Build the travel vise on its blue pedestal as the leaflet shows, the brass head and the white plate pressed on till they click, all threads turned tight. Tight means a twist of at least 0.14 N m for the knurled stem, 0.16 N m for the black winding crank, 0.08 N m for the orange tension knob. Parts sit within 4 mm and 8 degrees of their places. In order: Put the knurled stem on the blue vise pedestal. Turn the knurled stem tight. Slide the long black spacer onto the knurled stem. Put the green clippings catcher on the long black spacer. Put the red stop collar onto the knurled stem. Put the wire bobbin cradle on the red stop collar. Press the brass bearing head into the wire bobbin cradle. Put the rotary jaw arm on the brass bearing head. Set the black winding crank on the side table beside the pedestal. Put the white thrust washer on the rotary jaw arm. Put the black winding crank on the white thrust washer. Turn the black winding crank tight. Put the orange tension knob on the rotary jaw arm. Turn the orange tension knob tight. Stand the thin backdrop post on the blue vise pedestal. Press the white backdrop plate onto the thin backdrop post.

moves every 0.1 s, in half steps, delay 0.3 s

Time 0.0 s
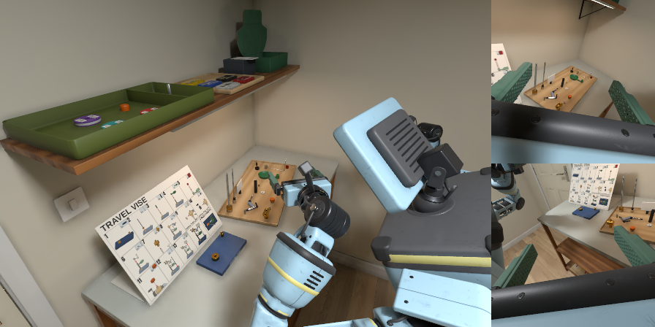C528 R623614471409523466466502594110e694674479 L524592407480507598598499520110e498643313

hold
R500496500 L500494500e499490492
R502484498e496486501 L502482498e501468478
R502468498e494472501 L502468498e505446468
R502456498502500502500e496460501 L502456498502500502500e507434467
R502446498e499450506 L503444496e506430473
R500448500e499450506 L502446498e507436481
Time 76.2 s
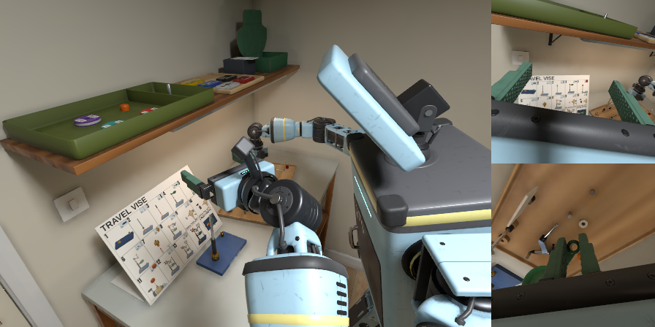C528 R502664523501598478571515569018e576605515 L476561364437507577577499563110e514599256

R444442401489452521500
R446444401489450521500
R449448402489448523500
R455454405488446525500
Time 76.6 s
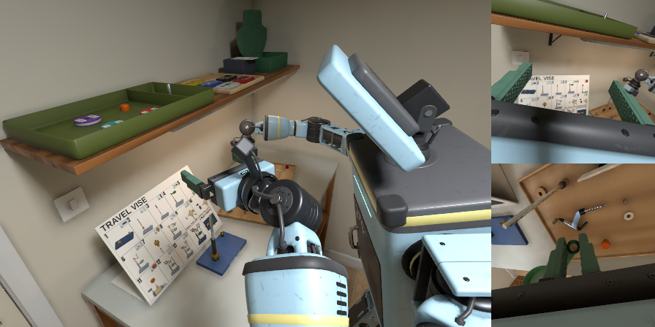C528 R490652502497595467535532588018e567605512 L476561364437507577577499563110e514599256

R461458407488446527500
R468464411488446525500e459496478
R474470415490446525500
R479476422492446525500
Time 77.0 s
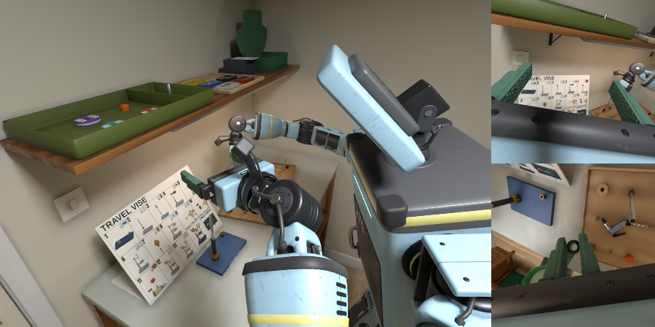C528 R479641481495591458491542591018e557605507 L476561364437507577577499563110e514599256

R485480425492444525500
R488484430490446525500
R494490432490446525500
R497494435492446527500
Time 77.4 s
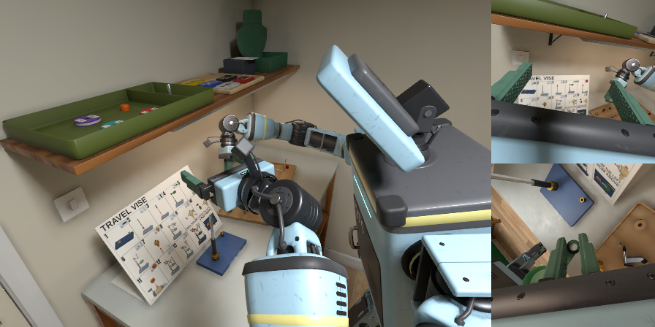C528 R474635462498587450447541574018e548605502 L476561364437507577577499563110e514599256

R499496437492446527500
R501496439492444525500
R501496439494444525500
R500496441494446527500
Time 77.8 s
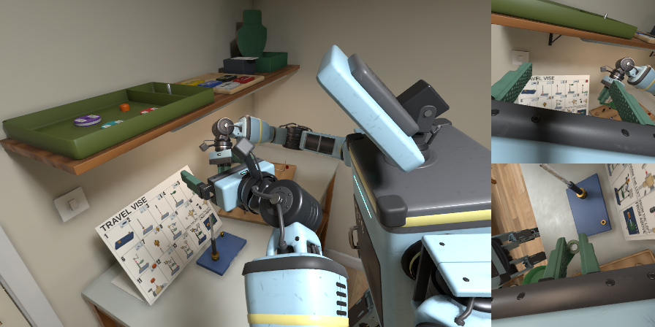C528 R472633448503584445415531543018e542607497 L476561364437507577577499563110e514599256

R502498442492446525500
R502498446493450523500
R500498456495460520500
R500498470498472514500
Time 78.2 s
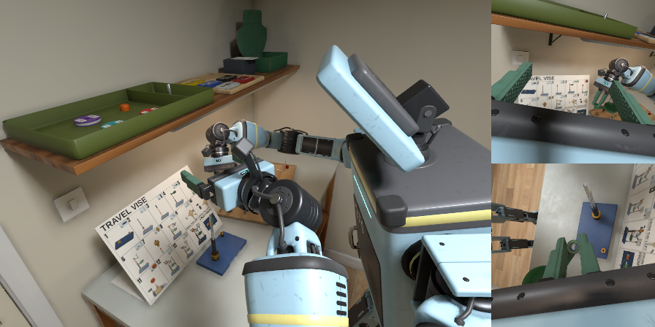C528 R472632434510582444401513502018e536609490 L476561364437507577577499563110e514599256

R500500486499486506500
R501500496
hold
hold
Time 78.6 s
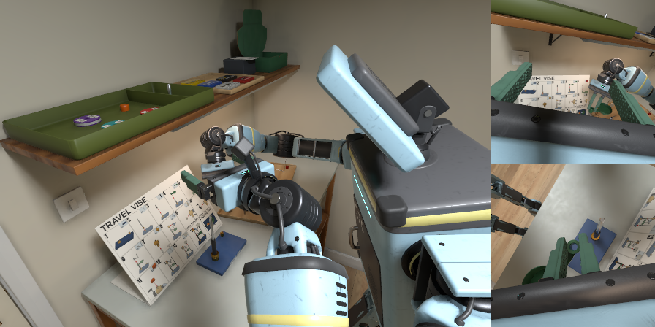C528 R473631426515582444403500474018e532610486 L476561364437507577577499563110e514599256

R488502488
R473502474
R465502465
R465504463
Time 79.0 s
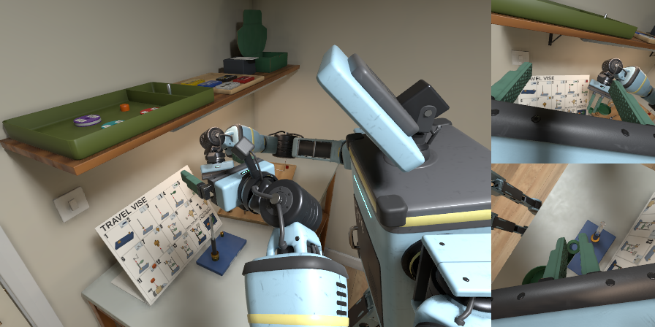C528 R472632425515582444403500474018e531609484 L476561364437507577577499563110e514599256

R468504467
R475502474
R486504486
R497508495
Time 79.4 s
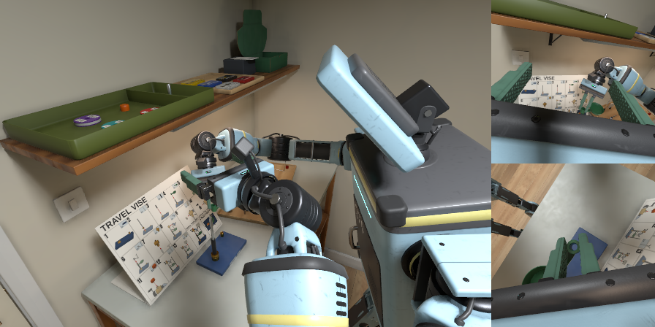C528 R464632417516582444403501474018e525608476 L476561364437507577577499563110e514599256

R500514502
R500516502
R500516500
R500516500
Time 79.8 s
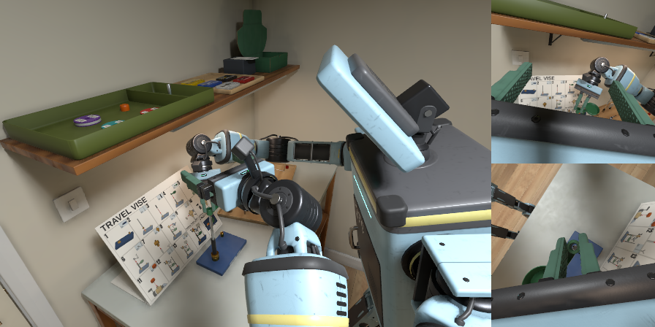C528 R463634415515582444403500474018e524608473 L476561364437507577577499563110e514599256

hold
hold
R500500500
hold
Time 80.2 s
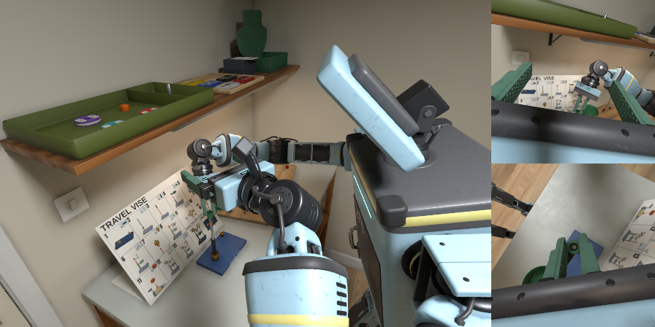C528 R463637415515582444403501474018e524610474 L476561364437507577577499563110e514599256

R500504500
R500526500
R500550500
R500570500
R500578500
R500572500
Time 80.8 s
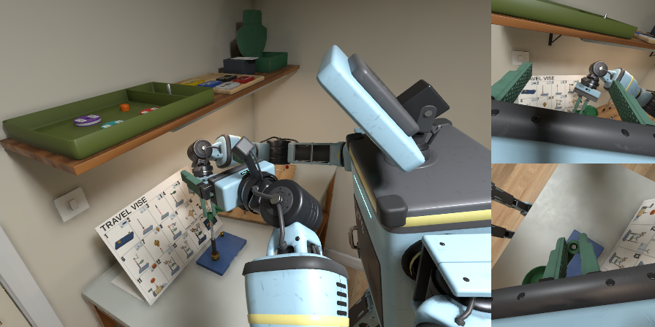C528 R463641415515582444403501474018e525613474 L476561364437507577577499563110e514599256

R500556498
R500538498
R500528500
R500516500
